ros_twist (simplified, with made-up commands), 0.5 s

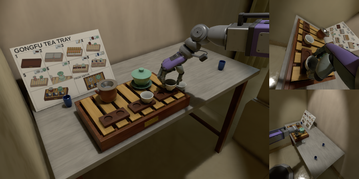R 623 160 122, 0 -2 -100, 61 79 -1, 44, tips 15 15 122, 24 74 123, 6 73 123, -8 29 64, -17 31 56. Base. Camera 202 715 575, 62 -53 -58, -66 -75 -3

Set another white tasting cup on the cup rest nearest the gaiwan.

twist: {linear: {x: 0.000, y: -0.001, z: -0.021}, angular: {x: -0.01, y: 0.01, z: 0.00}}
gripper: {position: 0.029}
thumb: {thumb_x: 0.000, thumb_y: 0.000, thumb_z: 0.000}
index: {index_x: 0.000, index_y: 0.000, index_z: 0.000}
middle: {middle_x: 0.000, middle_y: 0.000, middle_z: 0.000}
ring: {ring_x: 0.000, ring_y: 0.000, ring_z: 0.000}
little: {little_x: 0.000, little_y: 0.000, little_z: 0.000}
cmd_vel: {linear: {x: 0.000, y: 0.000}, angular: {z: 0.000}}
